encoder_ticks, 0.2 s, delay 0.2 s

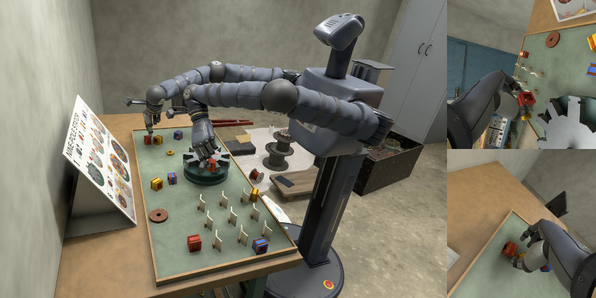R joints 93 27 -104 58 -113 98 -62, 667 -327 73, 0 0 -100, 4 -100 0, 27, tips 15 18 124, 15 75 125, 6 44 75, -10 40 66, -21 39 60. L joints 108 -4 -116 66 100 -115 114, 524 57 137, -41 20 -89, -44 -90 0, 14, tips 15 -27 124, 15 -69 125, 6 -44 64, -9 -41 58, -21 -40 52. Torso joints 624. Base. Camera 795 808 628, -34 -81 -48, -93 34 9
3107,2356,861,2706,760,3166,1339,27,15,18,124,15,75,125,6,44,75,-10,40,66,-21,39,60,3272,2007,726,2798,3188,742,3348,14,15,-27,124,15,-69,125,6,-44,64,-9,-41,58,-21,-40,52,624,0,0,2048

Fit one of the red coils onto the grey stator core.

3107,2355,861,2704,760,3166,1338,26,15,18,124,15,75,125,6,44,75,-10,41,66,-21,39,60,3351,2050,768,3142,3019,894,3190,0,17,-46,119,18,-49,119,6,-45,63,-10,-41,57,-21,-41,51,624,0,0,2048
